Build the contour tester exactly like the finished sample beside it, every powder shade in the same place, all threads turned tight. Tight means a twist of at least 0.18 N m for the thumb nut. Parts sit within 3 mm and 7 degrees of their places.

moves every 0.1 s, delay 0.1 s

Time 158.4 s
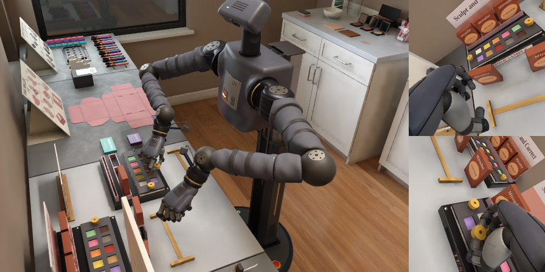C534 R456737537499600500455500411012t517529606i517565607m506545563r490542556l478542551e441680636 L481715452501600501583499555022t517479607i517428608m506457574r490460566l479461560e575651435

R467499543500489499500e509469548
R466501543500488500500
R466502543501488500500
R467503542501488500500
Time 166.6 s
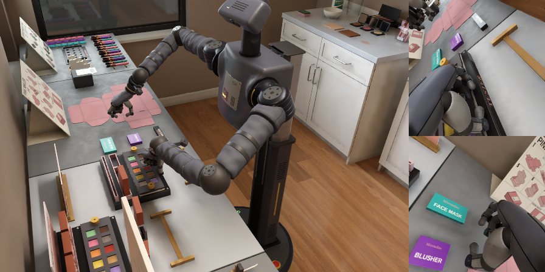C534 R407728619500600500403500476021t517522606i517572607m506543574r490541566l479539560e473654690 L456745547500600500539500408021t517478606i517428608m506457574r490460566l479461560e511685461

hold
hold
R501489498500496500500t500501500i500499501 L500488498500497500500i500501500
R502479496500491500500t500503500i500498500l500500499 L499478496500492500500t500498500i500503499l500500499
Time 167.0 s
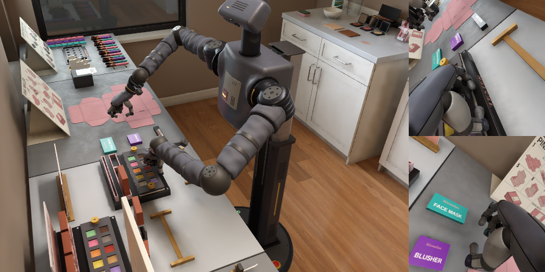C534 R407727619500600500403500475021t517522606i517572607m506543574r490541566l479539560e473654690 L456745546500600500540500408021t517478606i517428608m506457574r490460566l479461560e511685461

R504484492500482500500t500501500i500500501l501500500 L499481490500483500500t500500501i500501500l501500500
R506495487500474500500i500499500 L499490485500475500500l501500500
R506501485500471500500i500501500 L498495481500472500500l500500501
R506502485500471500500i500500499 L498497480500471500500
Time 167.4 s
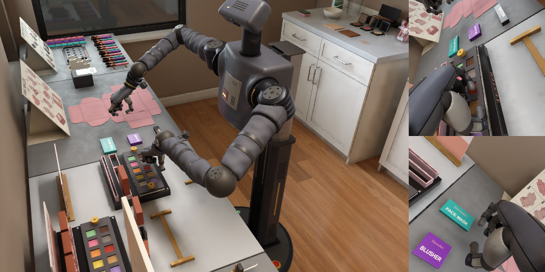C534 R409722615500600500415500447019t517523606i517571608m506543574r490541566l479539560e475653691 L455738541500600500564500423020t517478607i517429608m506457574r490460566l479461560e515684457

R507503485500470500500 L498497481500471500500
R507503485500470500500 L498498482500471500500t500499500
R507504486500470500500i500500501 L498498481500471500500
R507504486500470500500e484501490 L498499480500471500500l500500499
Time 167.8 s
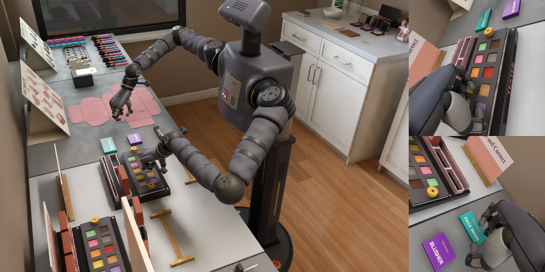C534 R412723608500600500447501415020t517523606i517571607m506543574r490541566l479539560e472654689 L454737533500600500591500459020t517477607i517429608m506457574r490460566l479461560e521689455

R507505485500470500500 L498500480500471499500
R506504485500470500500 L498500481500472499500
R507505486500470499500 L498501482499472500500
R506505486500470500500 L498502482499471500500e497508508
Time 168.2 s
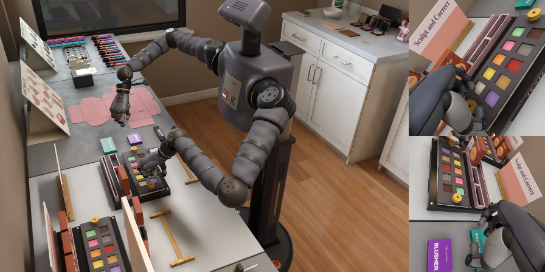C534 R415725602501600501490501400020t517523606i517571608m506543574r490541566l479539560e465655684 L453737524500600500600500502019t517477607i517429608m506457574r490460566l479461559e524694457

R506505486500470500500 L498505482500472500500e496508509
R507505486500470500500 L498509484500475500500e497511510
R507505485500471500500 L499517491499485500500e500511509
R506505485500471500500 L500520498499495500500
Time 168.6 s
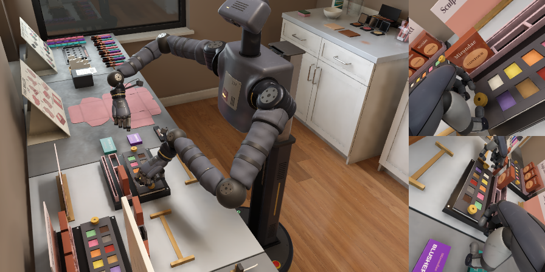C534 R418728595500600501536501407020t517523606i517571608m506543574r490541566l479539560e456658675 L452740516500600500592500540019t517477607i517429608m506457574r490460566l479461559e524698460

R506505486500470500500e480504473 L501514500
R506506486500470500500e481502472
R506506486500471500500
R507506486500471500500
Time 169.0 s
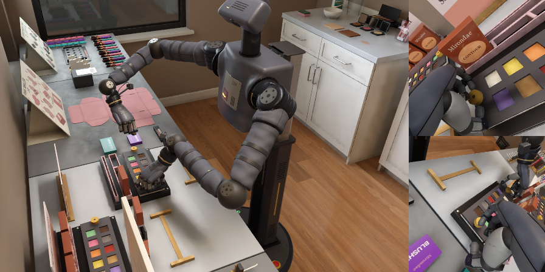C534 R421730589500600501573500432020t517523606i517571608m506543574r490541566l479539560e447660663 L452745516500600500591500542019t517477607i517429608m506457574r490460566l479461559e524700462

R506506486500471500500
R506506486500471500500
R506507486500471500500
R506507487500470500500e489502467
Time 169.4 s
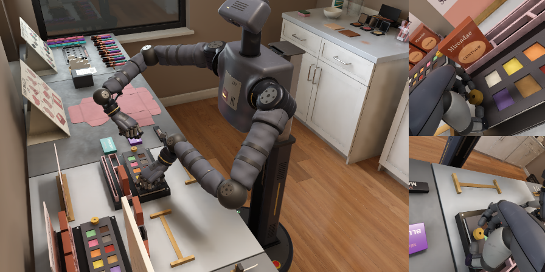C534 R423733583500600500596500471020t517523606i517571608m506543574r490541566l479539560e441664650 L452745516500600500591500542019t517477607i517429608m506457574r490460566l479461559e524700462

R507507487501470500500e490501466
R506508487501471500500e493501469
R505510488500471500500
R504512490500473500500
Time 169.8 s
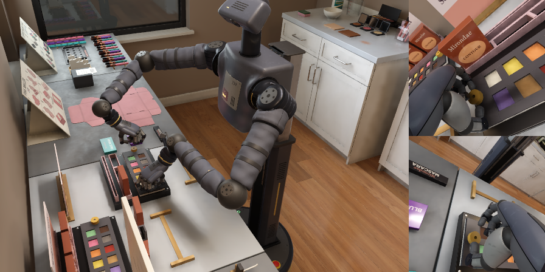C534 R426737577500600500599500516020t517523606i517571608m506543574r490541566l479539560e437665636 L453745516500600500591500542019t517477607i517429608m506457574r490460566l479461559e524700462

R503518494500484500500
R502522498
R500515501 L500500501
hold
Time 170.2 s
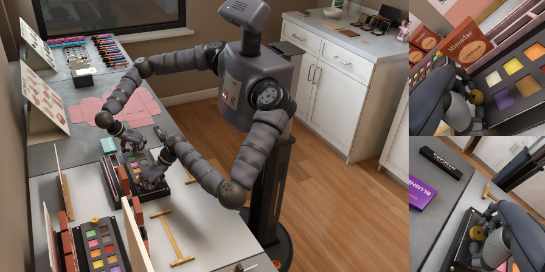C534 R427744575500600501593499536020t517523606i517571608m506543574r490541566l479539560e436669627 L452745516500600500591500542019t517477607i517429608m506457574r490460566l479461559e524700462

R500500500
hold
Rt501504500i501495500 Lt501496500i501504500
R501500500500502500500t501511500i501489500 L500500500500502500500t501489499i501511500
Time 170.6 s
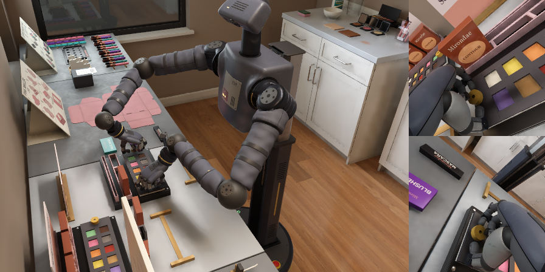C534 R427745575500600500594500535019t517523606i517571608m506543574r490541566l479539560e436669627 L453745516500600500591500542019t517477607i517429608m506457574r490460566l479461559e524700462

R501499500499505500500t500502499i500498499 L500500499501505500500t500498499i500502499
R500499500499510500500t500503498i500497497m500500498r500500498l500500498 L500500499501510500500t500497498i500502498m500500497r500500498l500500498
R500500500500518500500t501506497i501495496m500500497r500500497l500500497e501499511 L500500500500518500500t500495497i501505497r500500497l501500497
R500500500500533500500m500500497r500500497 L499500500500533500500m500500497r500500497
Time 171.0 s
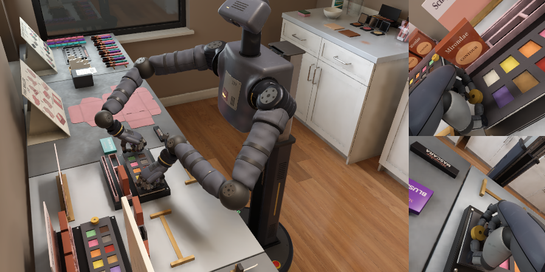C534 R427745575500600500596500528013t517527606i517566607m506543573r490541565l479539559e437670629 L453745516500600501594499534013t517473606i517433607m506457573r490460565l478461559e526699460

R500499500500546500500t502507498i501495499m500500497r500500497l501500497 L499500500500546500500t500493498i501507498m500500497r500500497l501499497e512470473
R500499501500548500500i501494499m500500497r500500497 L500500500500548500500m500500497r500500497
R500500501499545500500m500500497r500500497l501501498 L500500501501545500500m500500497r500500497l500500498e497463481
R500500501499542500500m500500497r500500497l500500498 L500500500501542500500t500493498i501507498m500500497r500500497l500500498
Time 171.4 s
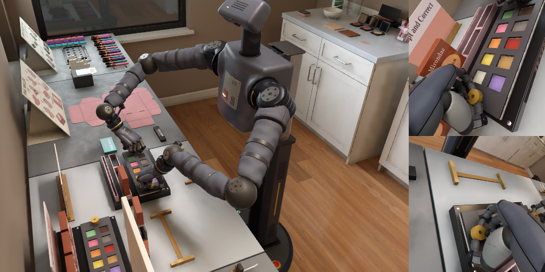C534 R426745575500600500592500461011t517528606i518565607m506543569r490541561l479539555e439670642 L452745516501600499594499466010t517471606i518435607m506457568r490460561l479460555e530688450

R500500501500538500500m500500497l500500498e512495533 L500500500501538500500t501493498m500500497l500500498
R501500501500536500500t501507497m500500497r500501497l500500498 L500500500501535500500m500500497r500499498l500499498
R501500501499535500500 L500500500501535500500
R501500501499536500500m500501498l500501499 L500500500500536500500m500499498r500499498l500499499
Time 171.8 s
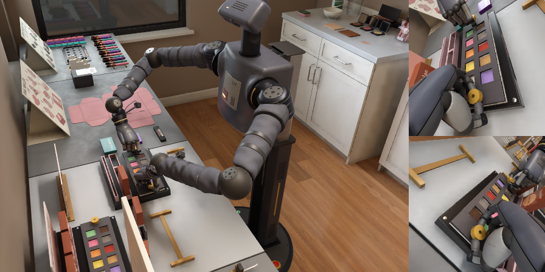C534 R426745575500600501555500417011t517528606i518565607m506543565r490541558l479540552e444669656 L452745516501600500561500421010t518471606i517435607m506457565r490460558l479460552e524676447

R501500501500537500500e510486522 L500500501500537500500e482502512
R501500501500535500500m500501499r499501499l500501499 L501500501501535500500
R501500501500532501500 L501500501501532500500m500499499r499498499l500499499
R502500501500529501500 L501500501500530500500e481501515
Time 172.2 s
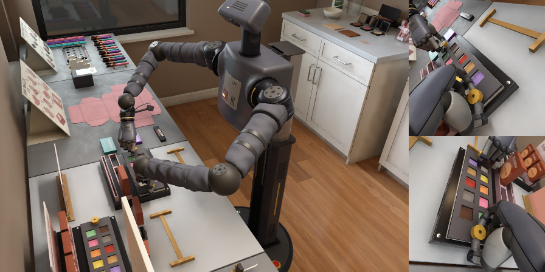C534 R426745576500600501505501400011t516529606i518565607m506545563r490542556l478541551e449664665 L452745517500600500512500401011t518471606i517435608m506456563r490459557l478459551e517676452

R502500500499528500500e508503510 L501500501500529500500
R502501500500529500500e512517511 L501500501500529500500
R503500500500530500500e514526509 L501500501500530500500
R502500500500532500500e514529506 L501501500500531500500
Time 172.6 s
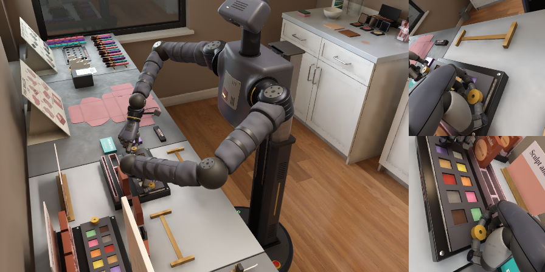C534 R426745576501600500462500408011t516529606i518565607m506545563r490542556l478541551e453666670 L452745517500600501468501405011t518471606i517435608m506455562r490457556l478458551e508677459

R501501500500536501500e513534500 L501500500500535501500
R501501500501544501500e509538492 L501501501499544501500
R501500500501551501500 L501501500499551500500
R501500500500554501500 L501500500500554500500
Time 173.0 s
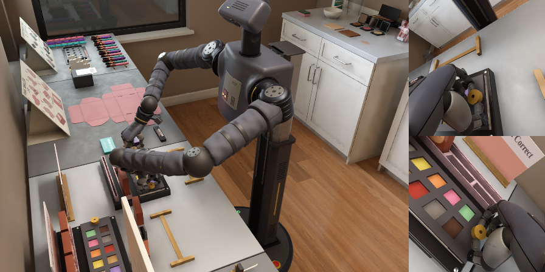C534 R426745576501600500416501445011t516529606i518566607m506545563r490542556l478541551e458680670 L452745517500600500419500441011t518471606i518435607m506455562r490457556l478458551e498676470

R501500499500546501500 L501501500500545500500e483492526
R501500499501525501500 L501500499499524500500
R501500499501508500500 L501500499
Rt503505498i501495498r500501499l500501500
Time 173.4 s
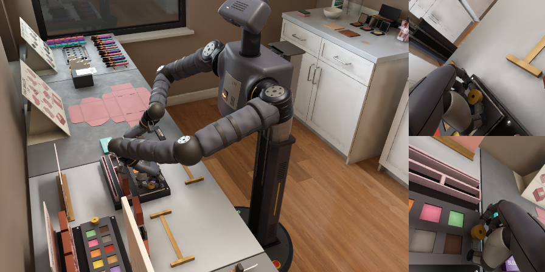C534 R427745576500600499400499495011t516529606i518566608m506545563r490542556l478541551e457692659 L452745517500600500401500489011t518471606i518435607m506455562r490457556l478458551e490673481

Rt502502499i500497499
R500500499501499500500i500498499 Lt500496498i501504498
R500499499501497500500t499500500i500499500r500499500l500499500 L500500499500497500500t500499500i500501500
R500499499500494500500t499499500i500501500 L500499499500493500500t500501500i500499500
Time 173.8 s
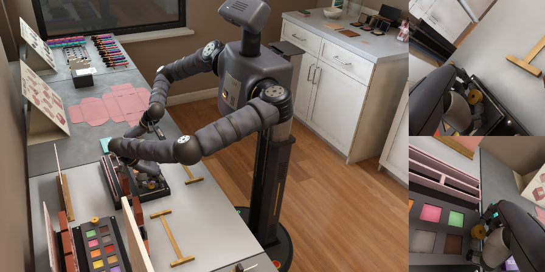C534 R427745576500600500400500494012t517529606i517566607m506545563r490543556l478542551e457692659 L452745517500600500401500489012t518471606i518435608m506455562r490457556l478458551e490673482

R500499499500488500500t499497500i500502500 L501499500500487500500t500503501i500498500
R500500500500478500500t499496500i500503500 L500500500501478501500t500504500i500497499
R499500500500463500500e503473525 L500500499501462501500e516505476
R500500500500453500500t500499500m500499503r500500503l501499502 L500500499500453500500t500502499m500500501r500500501l500500501
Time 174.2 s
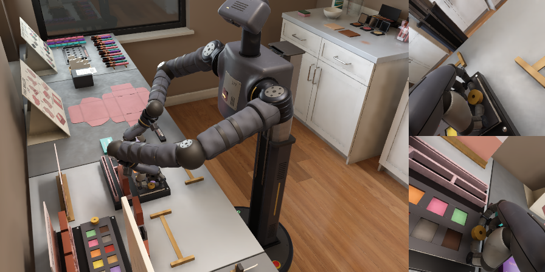C534 R427745576500600500405500468017t516525606i517569608m506545563r490542556l478541551e458689663 L452745518500600500407500462017t518475607i517432607m506455562r490457556l478458551e492674478

R500499500500454500500t501500500m500499507r500499503l501499503 L499500499500455500500i500499500m500501505r500500503l500502504
R500499500500459500500t501500500m500499507r500499507l501499506e496473511 L499500499500459500500m500502507r500501503l500501503e525504470
R499499500499463500500m500500506 L499499499501462500500t499500500m500502508r500502506l501502505
R498500500499466499500m500500504r500500503 L500500499501466500500m500500506r500501504l500500503
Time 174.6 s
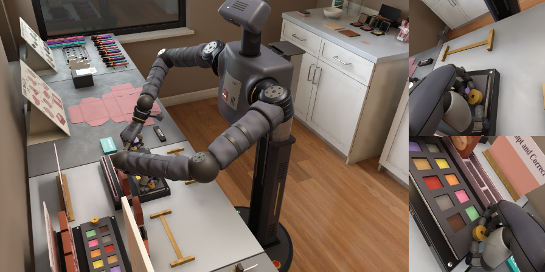C534 R427745576500600501445501416018t517524606i517570608m506543570r490540562l478539556e457676671 L452745517500600500451500413018t518476606i517431607m506457568r490458559l478459554e502677465

R499500500500468499500m500500503r500500502l500500502 L500500499500468500500m500500504r500500504l500500503e524500478
R499499499500468500500r500500502 L500500500500469501500r500500502
R500499499500467500500r500500502l500500502 L500500500500468501500m500500501r500500502l501500501
R501500499499466500500r500500502l501500501 L501500499501466500500r500500502l501500501e521494482
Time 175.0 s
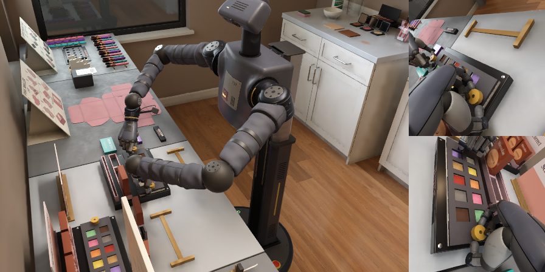C534 R426745576500600501486501401018t517524606i517570608m506543574r490540564l478539558e454670670 L452745517500600500492500400018t517476606i517430607m506457573r490459564l478460557e512677456

R501500499499466500500 L501500499500466500500
R501499499499465500500 L500500499500466500500r500501501l500501501
R501499499500465500500 L500500499500466500500
R500500499500465500500 L501500500500466500500e516506493
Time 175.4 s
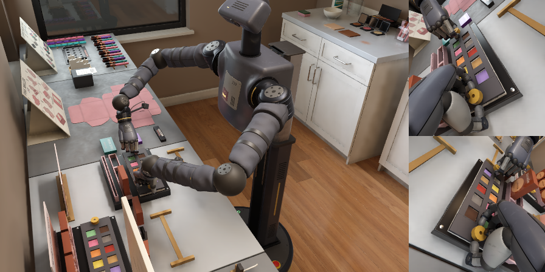C534 R426745575500600500543500410018t517524606i517570608m506543574r490540566l479539559e450673663 L452745516500600500549500413018t517476606i517430607m506457574r490460566l478460559e520674449

R500500499500464500500 L501500501501464500500l501500501e522527498
R501500499500463500500 L501500500500462500500e524543506
R501500500501461500500 L500500499499460500500e520546513
R501500500501456501500 L500500498500455500500
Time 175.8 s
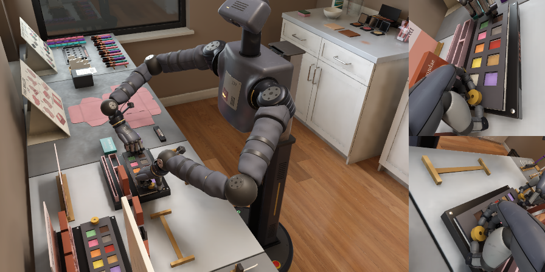C534 R427745575500600499584499446018t517524606i517570608m506543574r490540566l479539559e444676651 L452745517501600500587500451018t517476606i517430607m506457574r490460566l479461560e529684448

R501501500500451501500e486495459 L500500499500450500500
R501500500500448500500 L500500499499448500500
R500499500501452500500e491493464 L500500500499452500500
R500500500501472500500 L500500500499471500500
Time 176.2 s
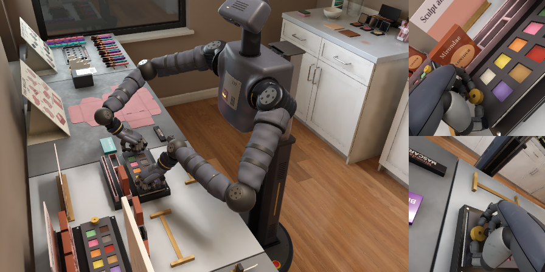C534 R427745575500600499598500518018t517524606i517570608m506543574r490540566l479539559e439674634 L452745516500600501597500523018t517476606i517430607m506457574r490460566l479461560e531700458

R500500501501491501500 L500500500499490500500
hold
R500500500500500500500 L501500501499500499500
hold
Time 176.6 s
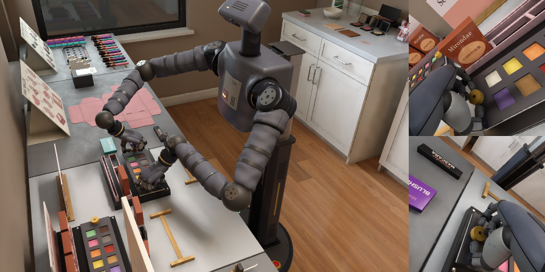C534 R427745575500600500594500533018t517524606i517570608m506543574r490540566l479539559e438673629 L453745516500600501592500539018t517476606i517430607m506457574r490460566l479461560e528704463

hold
R500501500500502500500t501505500i500495500 L499501500500502500500t501495500i500504500
R500501500500505500500t501507500i500496500 L499501500500505500500t500492501i500505501
R500501500500511500500t500503499i500497499m500500499r500500499 L500501500500510500500t500498500i500502500r500500499l500500499
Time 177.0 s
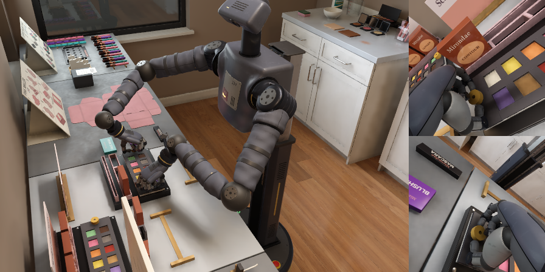C534 R427745575500600500595500531014t517527606i517567608m506543574r490540566l479539559e438673629 L452745516500600500593500537014t517474606i517433607m506457574r490460566l479461560e528704463

R500501500500518500500t500504498i501496498m500500497r500500497l500500497 L500500500500518500500t500497498i500503498m500500497r500500497l500500497
R500501500500533500500t501506497i501494497 L499501500500533500500t501494497i501505497
R500500500500546500500m500500497r500500497e508501535 L499500500500546500500m500500497r500500497l501500497
R500499501500548500500t501507498i501494498m500500497r500500497l501501498 L499500500500548500500t500493498i501506498m500500497r500500497
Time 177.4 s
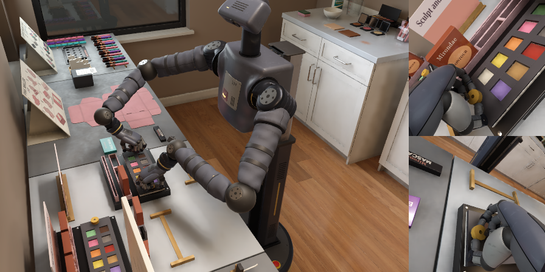C534 R427745575500600500600500502011t517528606i518565607m506543571r490540564l479539557e439675635 L452745516501600500600499508012t518472606i518435606m506457571r490460563l479461557e531699458

R500500501499545500500t501508498i501494498m500500497l501501498 L499500501500546500500t500493498m500500497l501499498e494463479
R500500501499542500500m500500497r500500497l501501498 L499499500501543500500m500500497r500500497l500500498
R500500501499539500500m500500497l500500498e513494534 L499499500501539500500m500500497l500500498
R500500501500537500500m500500497r500501497l500500498 L499500500501537500500m500500497r500499497l500500498
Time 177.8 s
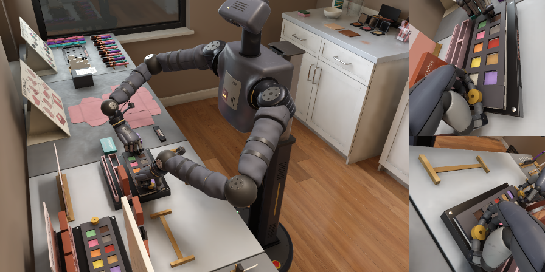C534 R426745575500600500573500432011t516529606i518565607m506543567r490540560l479540554e444675651 L452745516500600499577499437010t518471606i518435607m506457567r490460560l479460554e529685449

R500500501500538500500 L499500500501538500500
R500500501499539501500m500501498r500501498l500501498 L499500500500539500500i501507498m500499498r500499498l500499498
R501500501500539501500 L499500501500540500500
R501501501500537500500 L500499501501538499500
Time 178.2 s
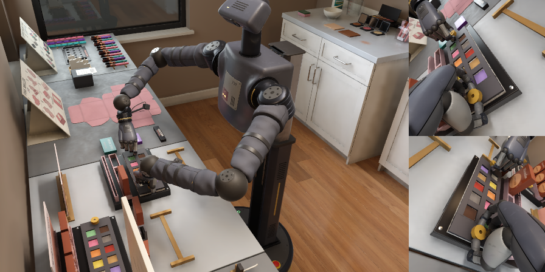C534 R426745576500600500523500403011t517529606i518565607m506544564r490541557l479541552e450672663 L452745517499600499530499405011t518471606i518435607m506456564r490459557l478459552e522680450

R501501500499534500500t502507498m500501499r499501499 L500500501501535499500m500499499r500498499l500499499
R501500500500532500500e510503512 L500500501500533499500
R502500500500533500500e514517510 L500500501500533500500
R502500500500535501500e516526507 L500500501500535500500
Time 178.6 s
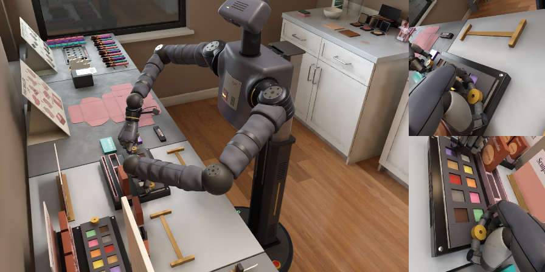C534 R426745576501600501472501404012t517529606i518565607m506545563r490542556l478541551e454670670 L452745517500600500478500402011t518471606i517435607m506455563r490458556l478458551e512682458

R501500500500536501500e516531502 L501500501499536500500
R501501500500541500500e515538495 L501500501499541499500e471491529
R501501500500548500500 L501500501499548499500e468487534
R501500500500553501500 L501500501500552500500
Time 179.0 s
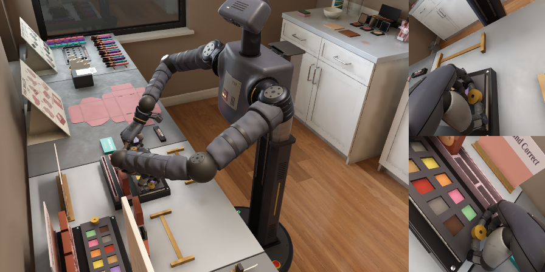C534 R426745576501600500423501436011t517529606i518565607m506545563r490542556l478541551e461683671 L452745517500600500427500432011t518471606i518435607m506455563r490457556l478458551e501679469

R501500500501554501500 L501500500500554500500
R501500499501540501500 L501500500499540500500e484491523
R501500499501518501500 L501500500499517500500
R500500500501505500500
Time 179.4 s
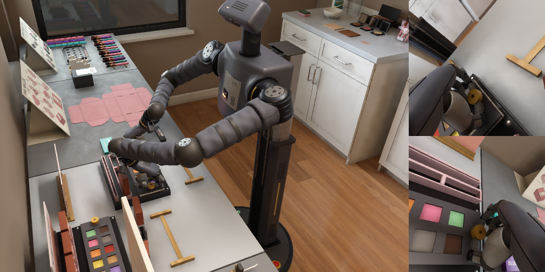C534 R427745576500600499400500496012t517529606i518565607m506545563r490542556l478541551e462698659 L452745518500600500400500491011t518471606i518435607m506455563r490457556l478458551e491675481

hold
R500500499i501494498r500501499 L500500500t499494497r499499500
R500500499501498500500t501503499i501497499 Lt500497499i501503499
R500500500500497500500t500499500i500501500r500499500 L500500500500498500500t500501500i500500501r500501500
